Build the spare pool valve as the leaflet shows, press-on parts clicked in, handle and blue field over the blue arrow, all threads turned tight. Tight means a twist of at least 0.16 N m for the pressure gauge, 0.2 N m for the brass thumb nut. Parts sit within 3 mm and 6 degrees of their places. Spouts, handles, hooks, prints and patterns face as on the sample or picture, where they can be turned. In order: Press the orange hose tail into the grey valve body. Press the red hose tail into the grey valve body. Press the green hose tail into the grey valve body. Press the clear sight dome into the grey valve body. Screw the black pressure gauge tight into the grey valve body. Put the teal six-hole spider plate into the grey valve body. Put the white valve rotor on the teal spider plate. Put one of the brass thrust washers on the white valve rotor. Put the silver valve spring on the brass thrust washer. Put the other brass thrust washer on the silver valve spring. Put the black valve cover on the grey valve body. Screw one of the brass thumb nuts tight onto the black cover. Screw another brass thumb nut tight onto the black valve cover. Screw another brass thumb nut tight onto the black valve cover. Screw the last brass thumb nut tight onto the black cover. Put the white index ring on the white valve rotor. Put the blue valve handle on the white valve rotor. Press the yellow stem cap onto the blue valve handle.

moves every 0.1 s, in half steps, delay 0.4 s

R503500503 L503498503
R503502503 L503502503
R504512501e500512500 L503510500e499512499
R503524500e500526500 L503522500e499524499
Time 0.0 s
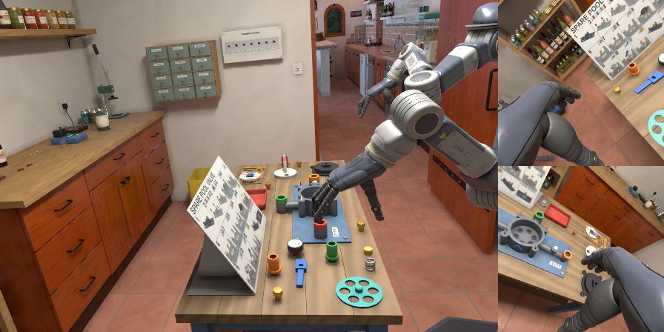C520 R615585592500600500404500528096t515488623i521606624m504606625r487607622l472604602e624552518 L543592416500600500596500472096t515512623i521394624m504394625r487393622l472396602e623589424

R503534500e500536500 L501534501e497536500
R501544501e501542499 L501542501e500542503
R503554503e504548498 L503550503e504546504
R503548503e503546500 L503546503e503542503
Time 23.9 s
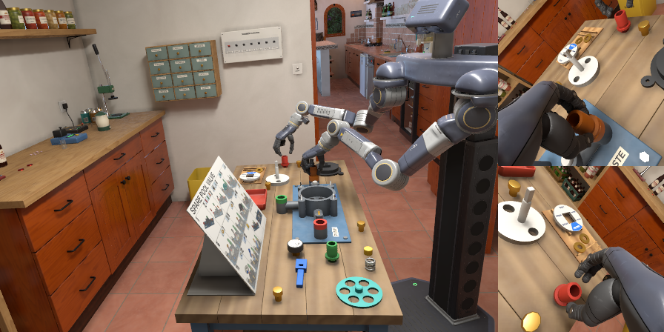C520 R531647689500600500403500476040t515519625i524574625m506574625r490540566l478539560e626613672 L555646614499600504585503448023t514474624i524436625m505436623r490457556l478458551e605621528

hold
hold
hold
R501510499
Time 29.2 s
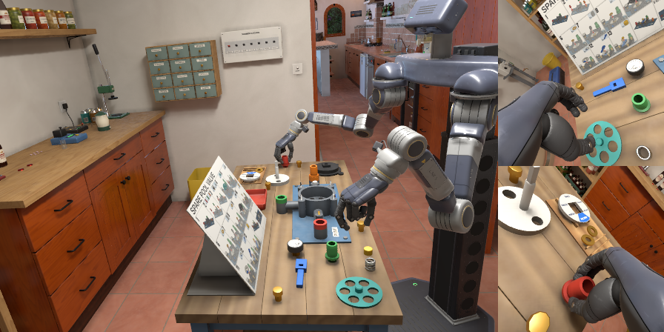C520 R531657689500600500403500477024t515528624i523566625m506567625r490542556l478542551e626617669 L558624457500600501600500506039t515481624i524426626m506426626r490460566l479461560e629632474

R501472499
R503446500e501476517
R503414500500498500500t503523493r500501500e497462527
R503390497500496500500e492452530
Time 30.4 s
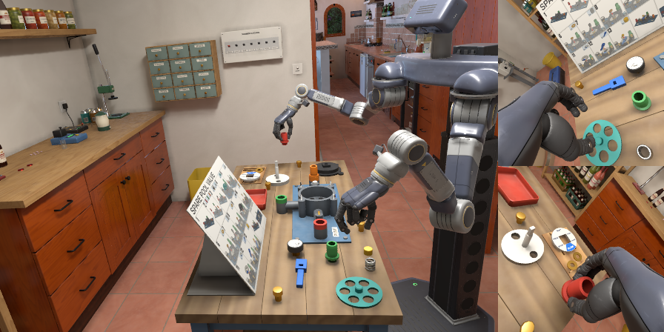C520 R532623677500600500405500468024t516527624i523566625m506567625r490543556l478542551e624604677 L559624457500600500600500506039t515481624i524426626m506426626r490460566l479461560e629632475

R511498373500486500500e472512489
R513498375500486500500e462506488
R513500375500486500500e454502488
R511500373499486501500t501523493i499489497e447504485
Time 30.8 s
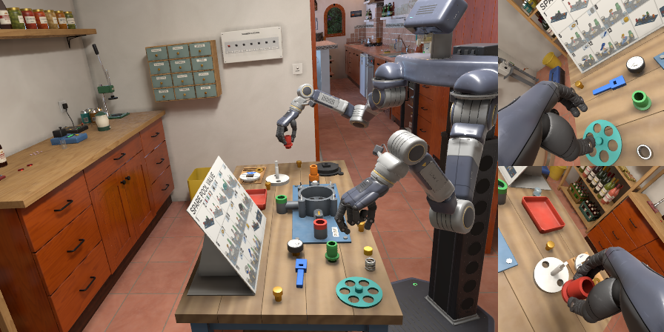C520 R534622649500600500409500459024t516527624i523566625m506567625r490543556l478542551e622608675 L558624457500600500600500506039t515481624i524426626m506426626r490460566l479461560e629632475

R510498375499486501500e437498481
R511498376499486499500e428494476
R513498375499486499500e420490469
R513500375499486501500e418488459
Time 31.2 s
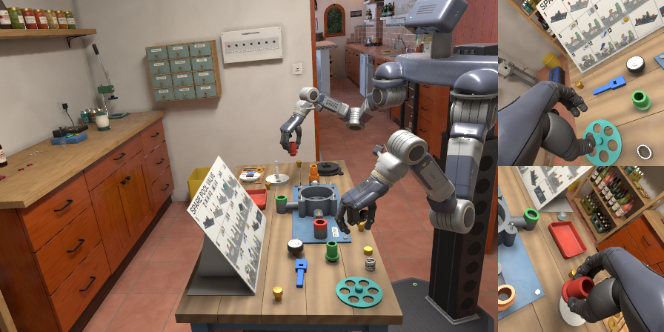C520 R536622622500600500414501450024t516527624i523566625m506567625r490543556l478542551e612609672 L559624457500600500600500506039t515481624i524426626m506426626r490460566l479461560e629632475

R513500375499486501500e415488448
R511498376500486500500e412484440
R511498376500488500500e414482428
R510498375499488501500e420482421
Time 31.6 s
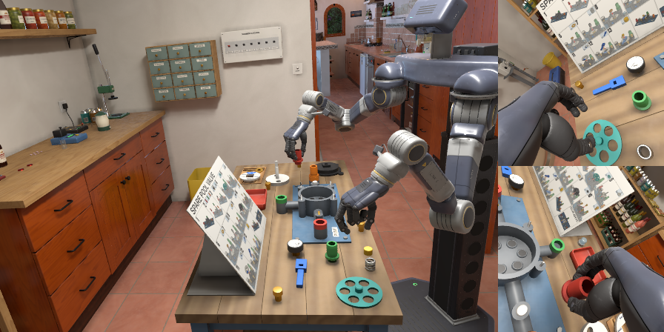C520 R539622594501600500419500441024t516527624i524566625m506567625r490543556l478542551e595607665 L558624457500600500600500506039t515481624i524426626m506426626r490460566l479461560e629632475

R513500375499486501500e428482412
R513498375499486501500e437480406
R511498376499486501500e446480401
R511500376499486501500e455480398
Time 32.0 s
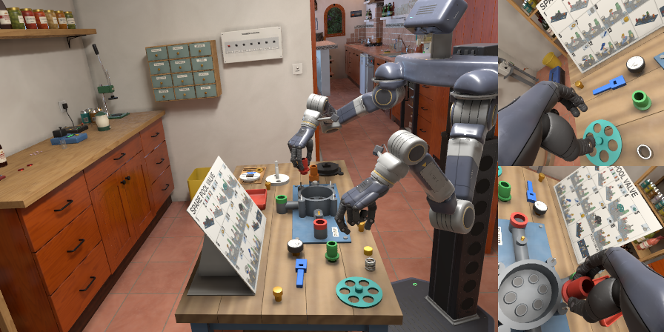C520 R541622566501600500426501433024t516527624i524566625m506567625r490543556l478542551e577603650 L558624457500600500600500506039t515481624i524426626m506426626r490460566l479461560e629632475

R511506376499486501500e466482397
R512516382499488501500e479488401
R511548413499492501500e498512431
R506578449499494501500e511534464
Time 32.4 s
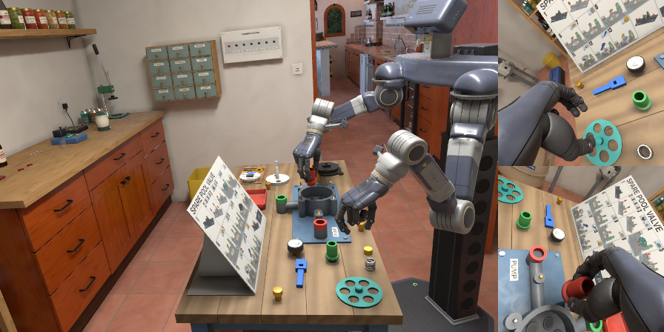C520 R543622538501600500433501425024t516527624i524566625m506567625r490543556l478542551e564598628 L559624457500600500600500506039t515481624i524426626m506426626r490460566l479461560e629632475

R502578480e515538489
R500560497e513530504
R502532504
hold
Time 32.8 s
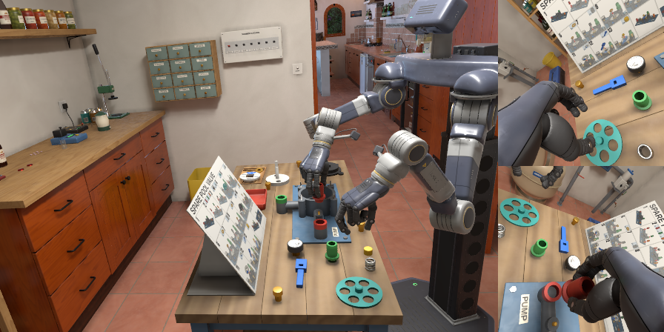C520 R545630515500600501439501420024t516527624i524566625m506567625r490543556l478542551e563600612 L559624457500600501600500506039t515481624i524426626m506426626r490460566l479461560e629632475

Rt500523493
R500498503
Rt501527491i498487496m499487495
R497500506499500501500t502532487i498484494m499484493
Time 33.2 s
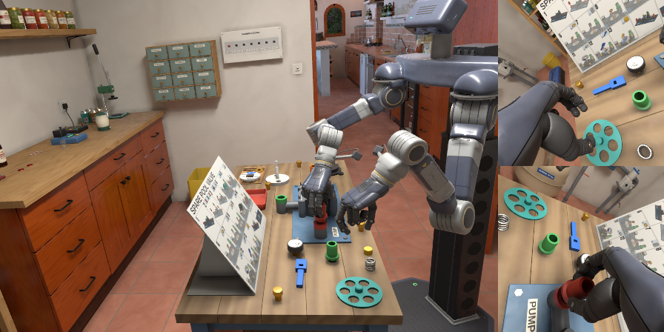C520 R545641514500600500440500420024t516527624i524566625m506567625r490543556l478542551e564604612 L559624457500600501600500506039t515481624i524426626m506426626r490460566l479461560e629632475

R496502507t503533486
R499504507499500501500
R500504503i497484495
R501510501
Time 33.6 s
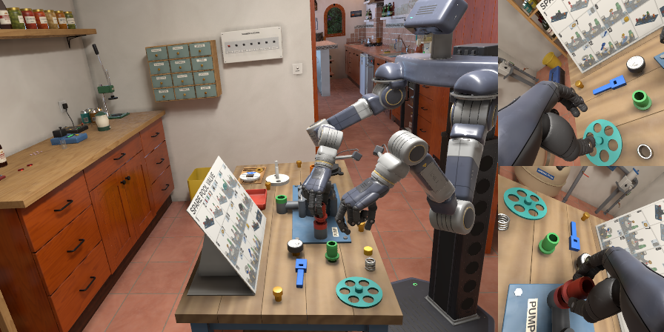C520 R545640514500600500440500420024t515528624i524566625m506567625r490543556l478542551e564604613 L559624457500600501600500506039t515481624i524426626m506426626r490460566l479461560e629632475

R501516501
R503518503
R501520501
R501522501
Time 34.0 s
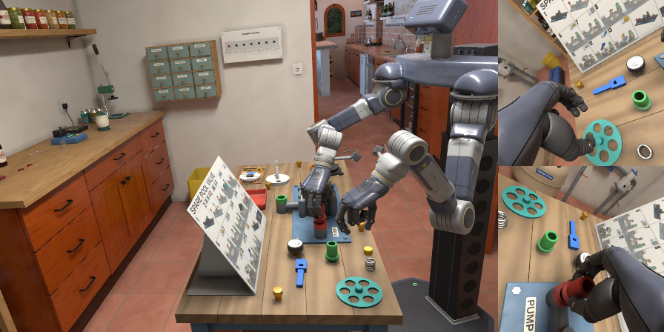C520 R544642514499600499440499420023t515528624i525566625m506567625r490543556l478542551e565605614 L559624457500600501600500506039t515481624i524426626m506426626r490460566l479461560e629632475

R500524503
R500534503
R500540503
R500540503
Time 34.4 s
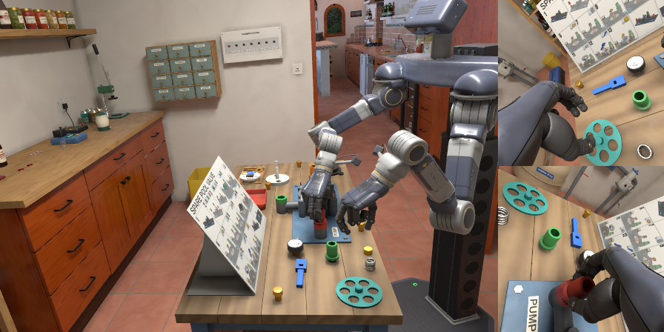C520 R544646514499600499440498420023t515528624i524565625m506566625r490543556l478542551e566607614 L559624457500600501600500506039t515481624i524426626m506426626r490460566l479461560e629632475

R500534503
R502520504
R502508504
R500500503
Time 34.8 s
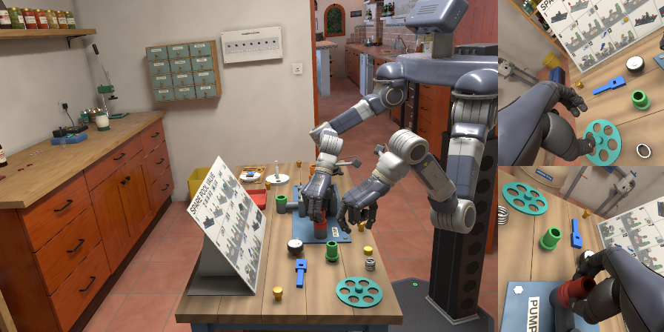C520 R545647514498600498440497420023t515527624i524564625m506565624r490543556l478542551e567608614 L559624457499600501600501506039t515481624i524426626m506426626r490460566l479461560e629632475

R502494504e496490502
R502494504 L503496503
hold
hold
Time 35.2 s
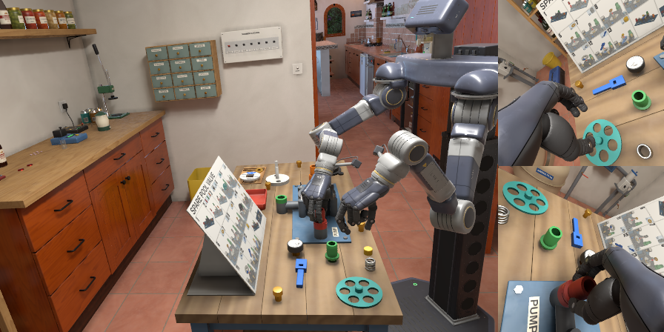C520 R544646514499600499440498420023t515527624i525564625m506565624r490543556l478542551e566608614 L558625457500600501600500506039t515481624i524426626m506426626r490460566l479461560e629632475

R500494503t502518495i498492498m500492497
R500488503t500499500i500499500m500499500 L500500506
R500470503t500498500i500501500m500501500 L494512519
R500448506t500498500i500502500m500502500 L487528539
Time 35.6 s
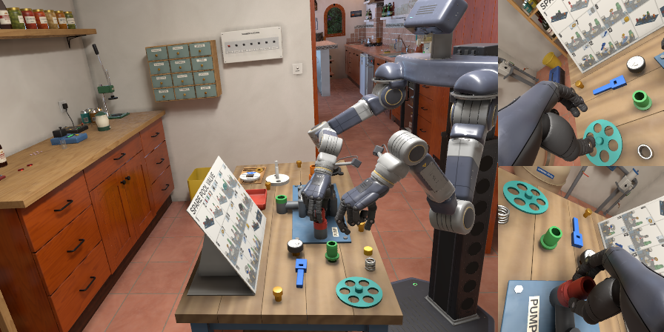C520 R545646514499600499440499420023t515527624i525565625m506566624r490543556l478542551e566607614 L559624457500600501600500506039t515481624i524426626m506426626r490460566l479461560e629632475

R499428516t500497500i500503500m500504500 L478546561
R496418534500504500500t500493500i500507500m500508500r500499502l500499501e484462518 L470558578
R487436569500510500500t500494500i499506499r500499504l500500503e494476548 L466566583
R480464600501516499500t500497500i499504500m500503500l500499504e510498576 L468566578
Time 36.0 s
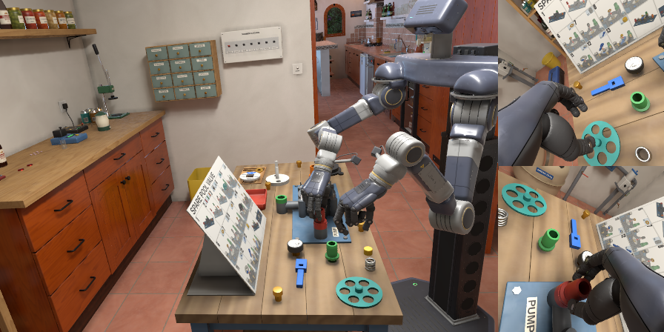C520 R544640515499600499440498420028t515524624i525567626m506567625r490543556l478542551e565604614 L557627461500600501600500506039t515481624i524426626m506426626r490460566l479461560e630634477

R477480616500520497500r500499506l501497504e522508587 L478556561
R475486618499522499500r500499505l501498505e529506588 L488540538
R477488616500522500500r500499505 L497522516
R477486616501522499500r500500502
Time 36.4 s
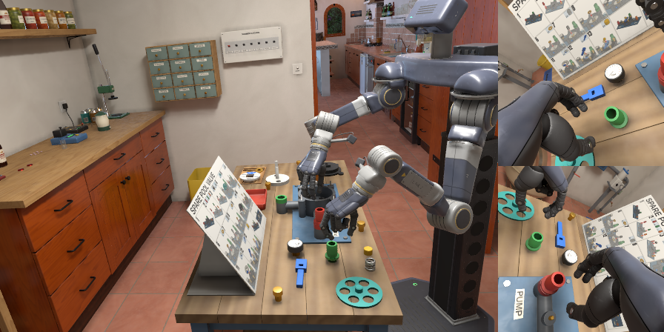C520 R541627528498600499435498424041t515519624i524574625m506575625r490542559l478541554e564600624 L550642477500600501600500506039t515480624i524426626m506426626r490460566l479461560e634639487

R475486615501522499500r500500502l500500502
R477488613501520499500e546502568
R477486616501520499500e549498565
R475486618503522500500e550500558
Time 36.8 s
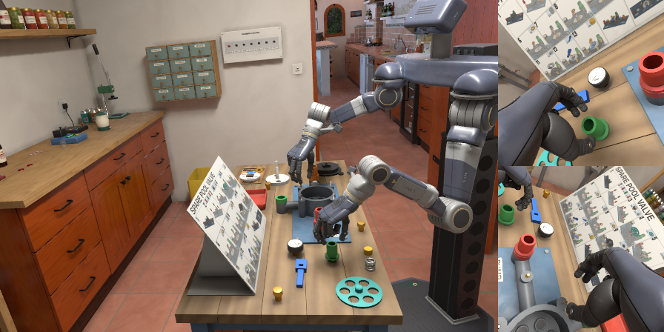C520 R535624554499600499423498437040t515519624i524574626m506574625r490541565l479539559e572602643 L548647482500600501600500506039t515480624i524426626m506426626r490460566l479461560e636641490

R477486613503522500500e550498552
R477486613500522500500
R475486615500522500500
R475486615501522499500
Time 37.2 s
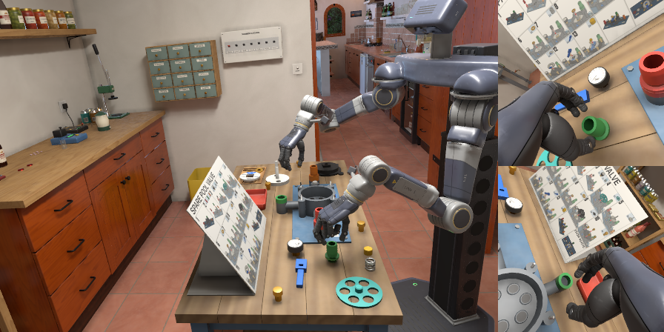C520 R529621580500600499413499450040t515519624i524574626m506574625r490541566l478539560e584603658 L548647482500600501600500506039t515480624i524426626m506426626r490460566l479461560e636641490

R475486615501522499500e539490532
R477488613500522500500e538488529
R479500607500518500500e535496521
R481516596503512500500e532506512
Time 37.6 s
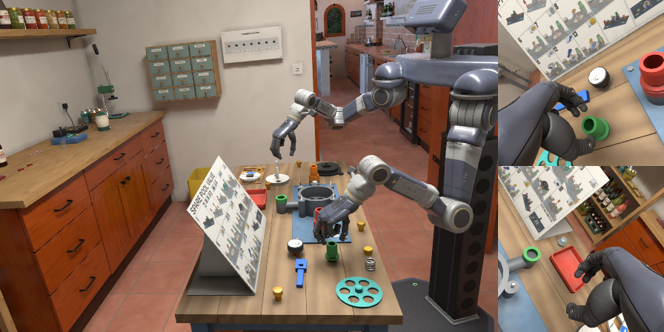C520 R524618605500600499406500465040t515519624i524574626m506574625r490541566l478539560e595604667 L548647482500600501600500506039t515480624i524426626m506426626r490460566l479461560e636641490

R488530562503508500500e524516503
R494536527e518520498
R500524508 L501500499
R501506501
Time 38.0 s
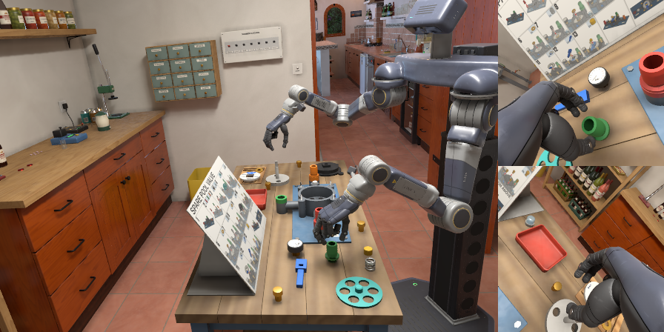C520 R518619629501600500402500478040t515519624i524574626m506574625r490541566l478539560e603603672 L548647482500600500600500506039t515480624i524426626m506426626r490460566l479461560e636641490

hold
hold
L501512499
L500524497499500499500
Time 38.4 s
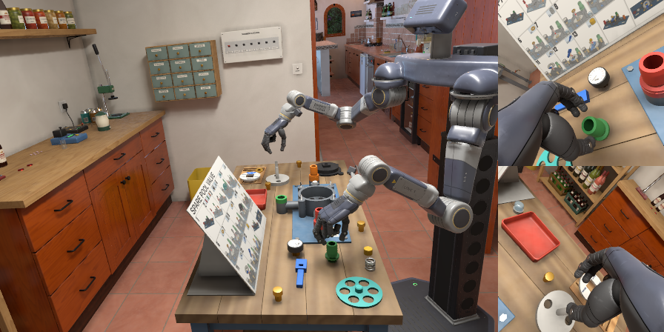C520 R517624633500600500402500480040t515519624i524574626m506574625r490541566l478539560e606606671 L548647482500600500600500506039t515480624i524426626m506426626r490460566l479461560e636641490

L500532497
L501534499
L503532500
L503526500
L503514500
